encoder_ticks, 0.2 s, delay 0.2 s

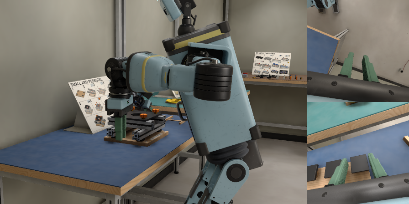R joints 79 78 -106 60 -129 72 127, 242 -844 38, -41 -71 -57, -87 50 0, 48. L joints 114 94 -92 134 92 -93 26, 302 414 212, 0 0 -100, 23 97 0, 22. Torso joints 466. Base. Camera 191 1578 525, 1 -98 -17, -100 -1 1
2952,2937,846,2734,576,2865,3498,48,3347,3122,1000,3570,3096,993,2344,22,466,0,0,2048

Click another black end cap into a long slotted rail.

2951,2938,847,2737,575,2863,3503,8,3347,3122,1000,3570,3096,993,2344,22,466,0,0,2048
